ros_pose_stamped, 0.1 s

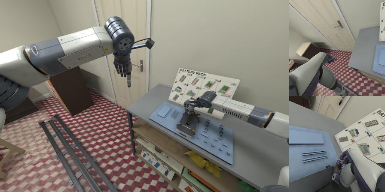R 569 -447 40, 0 1 -100, 100 -10 0, 1, tips 17 35 106, 19 58 108, 7 43 64, -10 41 57, -22 40 52. L 589 -39 341, 0 0 -100, -100 0 0, 96, tips 15 12 123, 21 -106 124, 4 -106 125, -13 -107 122, -28 -104 102. Base. Camera 135 -20 557, 79 -18 -58, -23 -97 0
right_pose: {position: {x: 0.5693, y: -0.4467, z: 0.0402}, orientation: {x: -0.741, y: -0.671, z: -0.003, w: 0.000}}
right_gripper: {position: 0.0011}
right_thumb: {thumb_x: 0.0170, thumb_y: 0.0345, thumb_z: 0.1063}
right_index: {index_x: 0.0185, index_y: 0.0580, index_z: 0.1085}
right_middle: {middle_x: 0.0066, middle_y: 0.0433, middle_z: 0.0639}
right_ring: {ring_x: -0.0098, ring_y: 0.0410, ring_z: 0.0570}
right_little: {little_x: -0.0216, little_y: 0.0405, little_z: 0.0517}
left_pose: {position: {x: 0.5886, y: -0.0394, z: 0.3413}, orientation: {x: -0.707, y: 0.707, z: 0.000, w: 0.000}}
left_gripper: {position: 0.0960}
left_thumb: {thumb_x: 0.0150, thumb_y: 0.0120, thumb_z: 0.1231}
left_index: {index_x: 0.0211, index_y: -0.1057, index_z: 0.1242}
left_middle: {middle_x: 0.0040, middle_y: -0.1062, middle_z: 0.1253}
left_ring: {ring_x: -0.0126, ring_y: -0.1069, ring_z: 0.1215}
left_little: {little_x: -0.0282, little_y: -0.1044, little_z: 0.1022}
base: {forward: 0.0000, left: 0.0000, turn_left: 0.000}

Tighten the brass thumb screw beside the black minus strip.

right_pose: {position: {x: 0.5690, y: -0.4476, z: 0.0392}, orientation: {x: -0.785, y: -0.619, z: -0.002, w: 0.002}}
right_gripper: {position: 0.0000}
right_thumb: {thumb_x: 0.0211, thumb_y: 0.0574, thumb_z: 0.0911}
right_index: {index_x: 0.0233, index_y: 0.0358, index_z: 0.0918}
right_middle: {middle_x: 0.0066, middle_y: 0.0443, middle_z: 0.0630}
right_ring: {ring_x: -0.0098, ring_y: 0.0416, ring_z: 0.0564}
right_little: {little_x: -0.0213, little_y: 0.0406, little_z: 0.0514}
left_pose: {position: {x: 0.5889, y: -0.0396, z: 0.3412}, orientation: {x: -0.707, y: 0.707, z: 0.000, w: 0.000}}
